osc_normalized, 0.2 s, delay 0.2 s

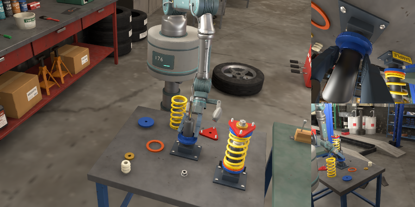R 548 379 112, 66 17 -74, -25 97 0, 61. Base. Camera 1631 728 972, -76 -39 -53, -48 88 3

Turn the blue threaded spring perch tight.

[0.047, -0.014, -0.001, 0.002, -0.005, -0.397, -0.15, 0.000, 0.000, 0.000]
